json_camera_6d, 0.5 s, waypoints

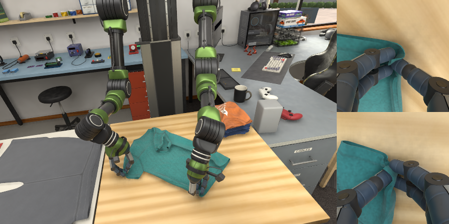R -180 237 782, 11 90 42, -96 21 -21, 0, tips 0 -7 146, 12 4 148, -12 6 147. L 104 277 686, 8 84 54, -60 47 -64, 0, tips 0 6 146, 12 -6 147, -12 -7 147. Base. Camera 632, -7 -83 -55
{"right": {"position": [-0.180, 0.237, 0.782], "rotation": [0.276, 0.383, -0.881, -0.955, 0.213, -0.207], "gripper": 0.000, "thumb": [0.000, -0.007, 0.146], "index": [0.012, 0.004, 0.148], "middle": [-0.012, 0.006, 0.147]}, "left": {"position": [0.104, 0.277, 0.686], "rotation": [0.793, 0.278, -0.542, -0.604, 0.471, -0.643], "gripper": 0.000, "thumb": [0.000, 0.006, 0.146], "index": [0.012, -0.006, 0.147], "middle": [-0.012, -0.007, 0.147]}, "base": [0.000, 0.000, 0.000]}

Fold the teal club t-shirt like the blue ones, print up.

{"right": {"position": [-0.169, 0.203, 0.783], "rotation": [0.264, 0.291, -0.920, -0.961, 0.166, -0.223], "gripper": 0.000, "thumb": [0.000, 0.003, 0.142], "index": [0.012, -0.005, 0.144], "middle": [-0.012, 0.000, 0.145]}, "left": {"position": [0.104, 0.275, 0.686], "rotation": [0.793, 0.278, -0.542, -0.604, 0.471, -0.643], "gripper": 0.000, "thumb": [0.000, -0.011, 0.138], "index": [0.012, 0.007, 0.141], "middle": [-0.012, 0.005, 0.141]}, "base": [0.000, 0.000, 0.000]}
